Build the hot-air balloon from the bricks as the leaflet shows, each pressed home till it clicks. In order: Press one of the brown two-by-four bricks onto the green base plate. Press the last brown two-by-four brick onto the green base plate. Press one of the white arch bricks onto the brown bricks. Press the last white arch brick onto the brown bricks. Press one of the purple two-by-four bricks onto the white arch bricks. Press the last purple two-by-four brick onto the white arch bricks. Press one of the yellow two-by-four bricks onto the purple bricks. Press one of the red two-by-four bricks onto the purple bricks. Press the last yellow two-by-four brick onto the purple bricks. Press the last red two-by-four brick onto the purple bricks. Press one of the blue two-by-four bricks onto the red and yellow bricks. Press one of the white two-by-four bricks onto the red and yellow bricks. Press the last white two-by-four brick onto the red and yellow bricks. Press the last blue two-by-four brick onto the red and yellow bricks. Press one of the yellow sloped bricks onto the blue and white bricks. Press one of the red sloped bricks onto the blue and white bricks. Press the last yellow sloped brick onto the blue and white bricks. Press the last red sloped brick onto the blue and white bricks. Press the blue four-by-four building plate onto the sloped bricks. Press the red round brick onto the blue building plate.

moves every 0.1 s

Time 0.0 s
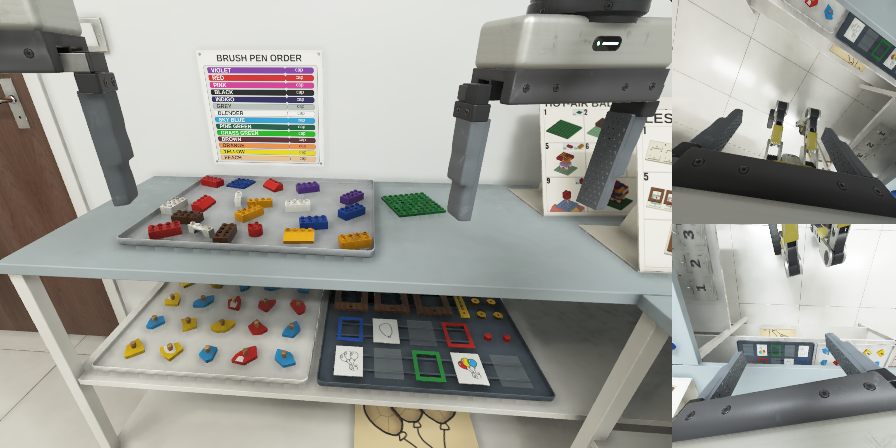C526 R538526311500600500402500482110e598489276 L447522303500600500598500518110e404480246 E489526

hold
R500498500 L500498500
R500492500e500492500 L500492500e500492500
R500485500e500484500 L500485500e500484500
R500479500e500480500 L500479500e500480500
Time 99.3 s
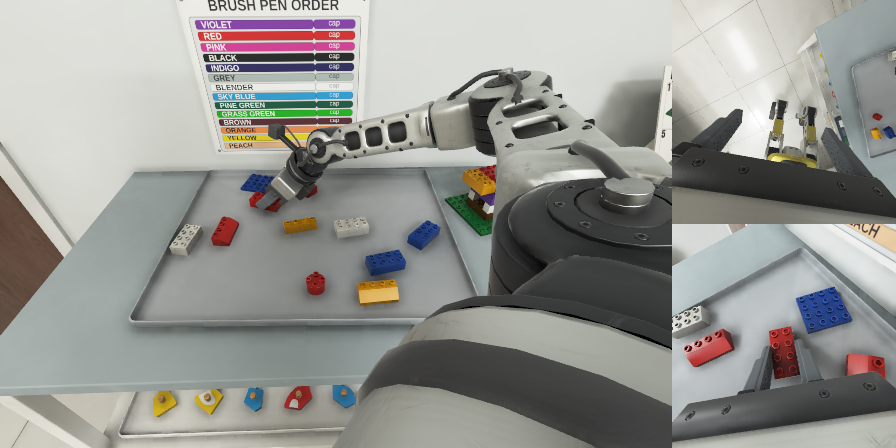C540 R460607395434572522532500595030e551538347 L409516249500600500560500580110e417474178 E447541

hold
hold
hold
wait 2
R500491500
R500482500499500499500
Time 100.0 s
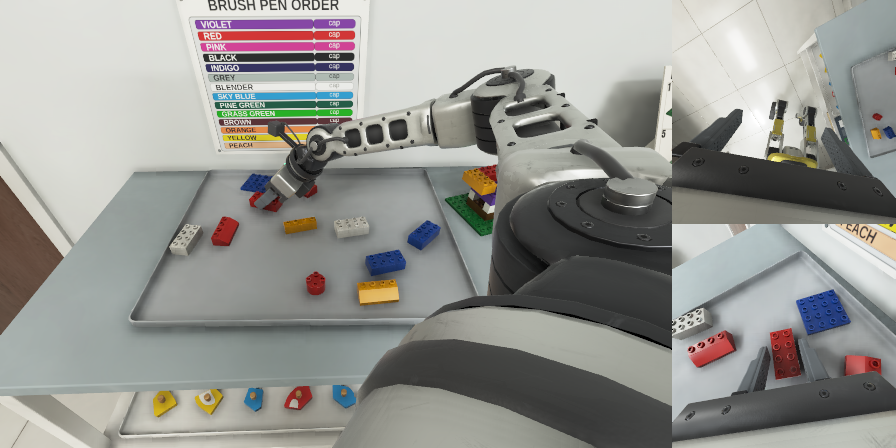C540 R460604395434572522532500595040e552538347 L409516249500600500560500580110e417474178 E447541

R502483499496500490500
R503489498494500480500
R505494498491500473500
R508497499490500470500
R508497498490500470500
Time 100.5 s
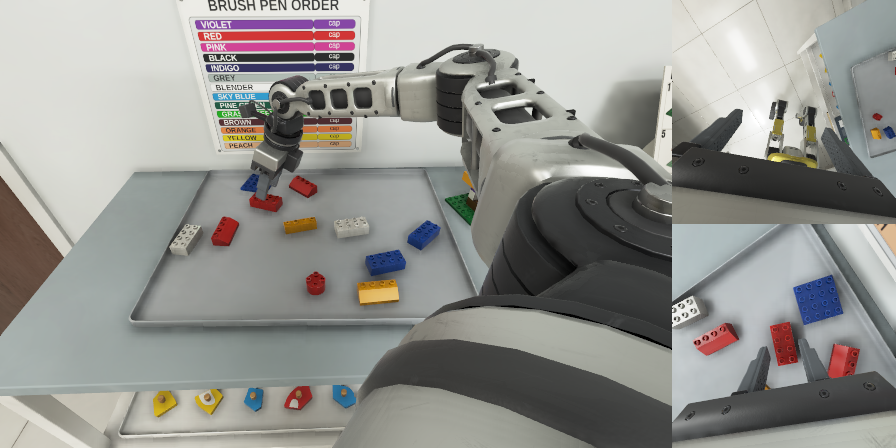C540 R463599394471595510532500595040e540533349 L409516249500600500560500580110e417474178 E447541

R507496497491500472500
R505495497493500478500
R504496498495500485500
R502498499497500493500
hold
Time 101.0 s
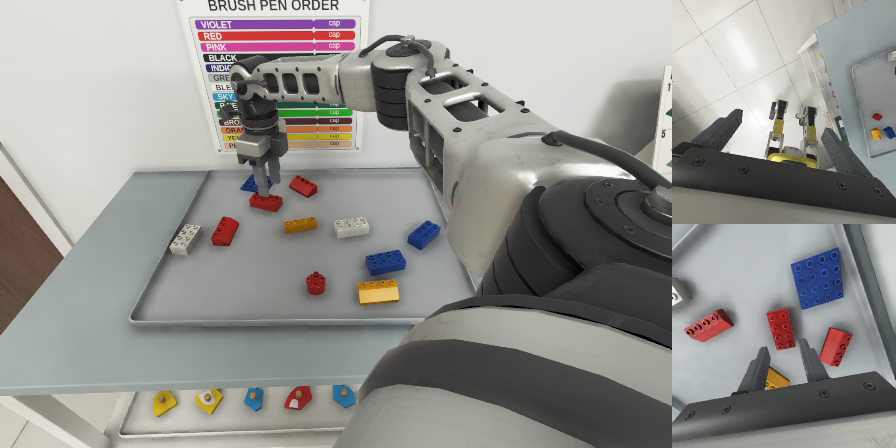C540 R464597393500600500532500595040e521531349 L409516249500600500560500580110e417474178 E447541

R501501500
hold
hold
hold
R500505500500500500489e497499501
R500510500
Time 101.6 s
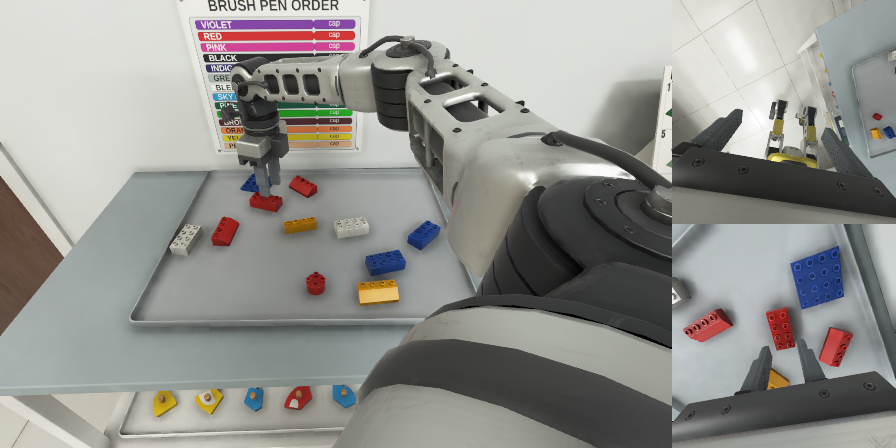C540 R465599393500600500532500595029e521531349 L409516249500600500560500580110e417474178 E447541

R499513500
R500512500
R500510500
R500508500
hold
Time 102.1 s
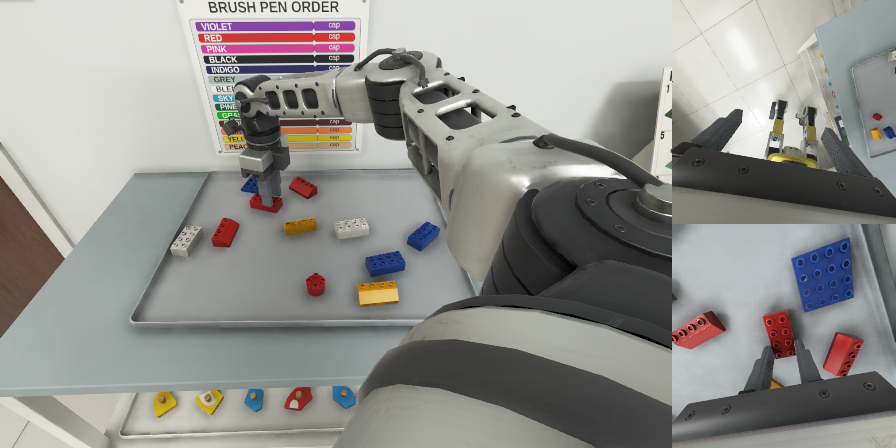C540 R465605393500600500532500595029e520534349 L409517249500600500560500580110e417474178 E447541

hold
hold
R500500500500500500483
hold
hold
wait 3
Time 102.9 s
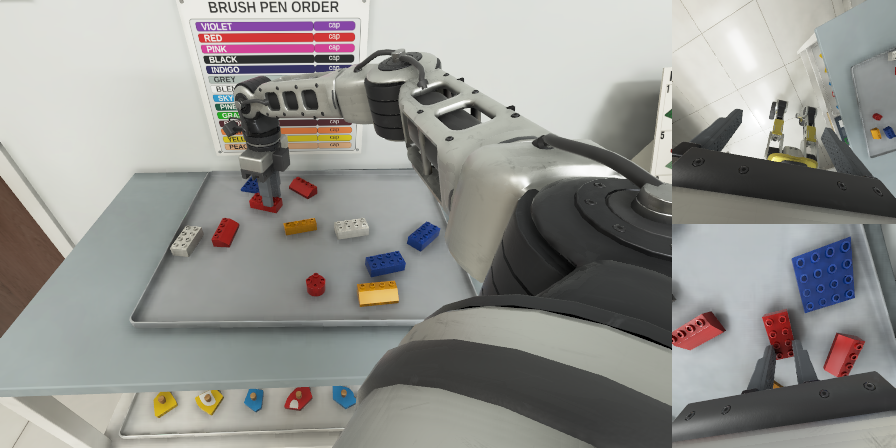C540 R465605393500600500532500595024e520534349 L409517249500600500560500580110e417474178 E447541

R500495500
R500485500
R509476499500499500500
R525472497500497500500
R543477496500495500500
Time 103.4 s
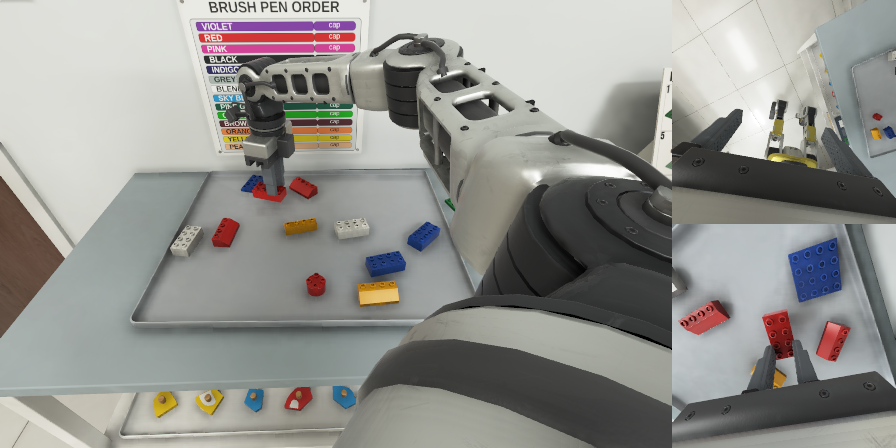C540 R470596393500600500530500595024e527530350 L409517249500600500560500580110e417474178 E447541

R554487496500493500500
R559493495499491499500
R560494494499490499500
R560491494500490500500
R560488494500489500500
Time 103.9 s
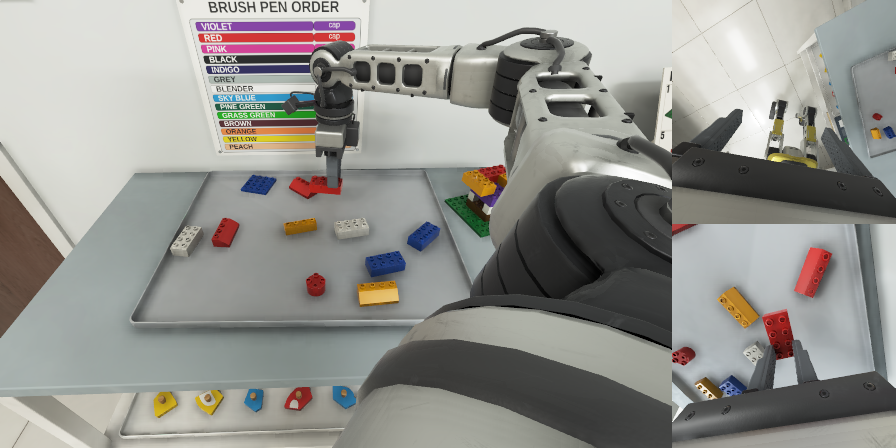C540 R501590390500600501514500599024e558530345 L409517249500600500560500580110e417474178 E447541

R560486495499489500500
R559486495499489499500
R559487495500489499500e536511474
R559488494500488500500e532513474
R559489494500488500500e528514474
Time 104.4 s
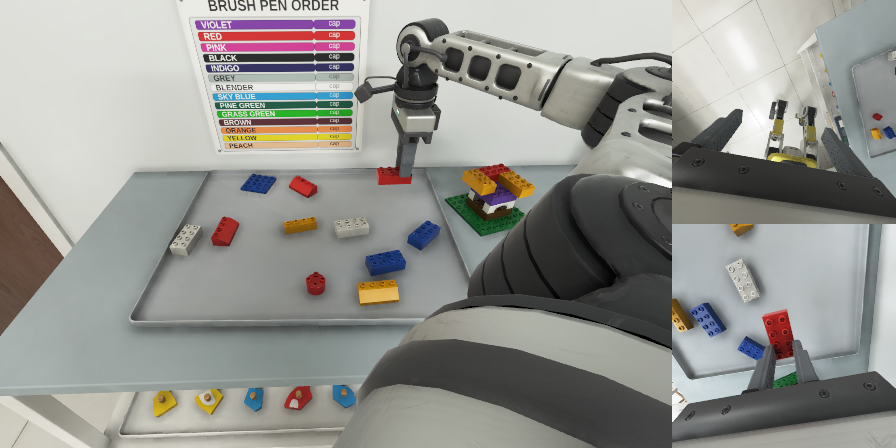C540 R534582387499600500492499600024e580534331 L409516249500600500560500580110e417474178 E447541

R560492495499489499500
R561496495499490499500
R561499494500491499500
R559500494500492500500
R556501495500492500500
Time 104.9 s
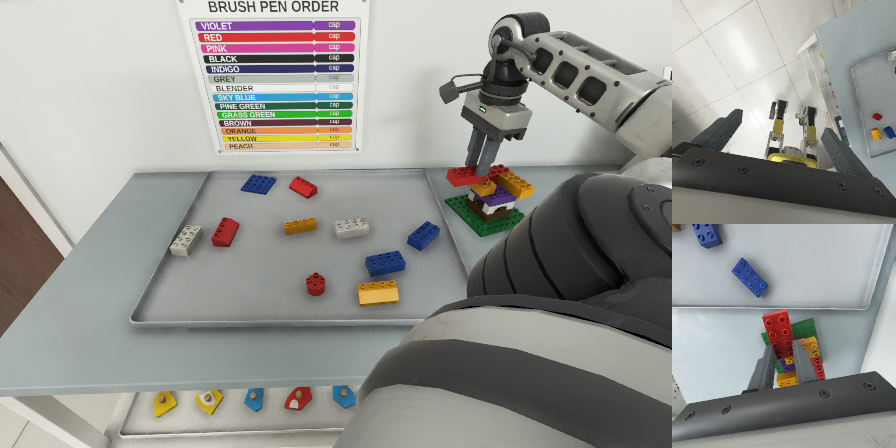C540 R568580384499600500474500596024e592539317 L409517249500600500560500580110e417474178 E447541

R546503496500494499500
R532507498500496499500
R518507499
R507504499
hold
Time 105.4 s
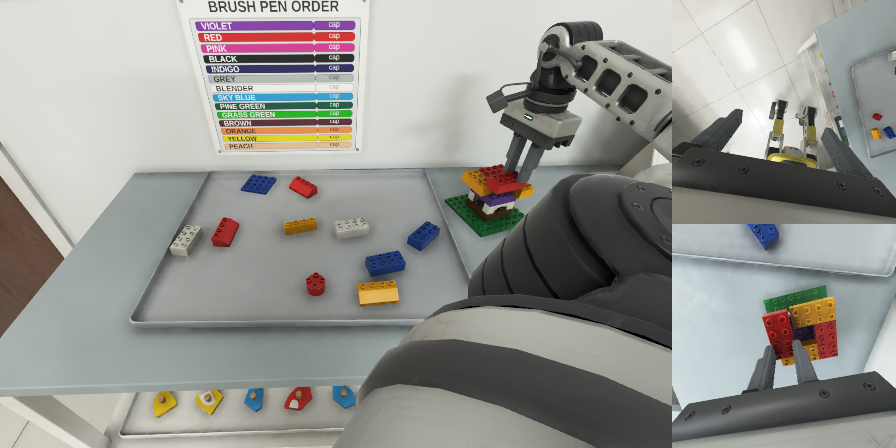C540 R583583382500600500467500595024e595539312 L409517249500600500560500580110e417474178 E447541

hold
R500507501500501500508
R500513501
R501513501
R502509502
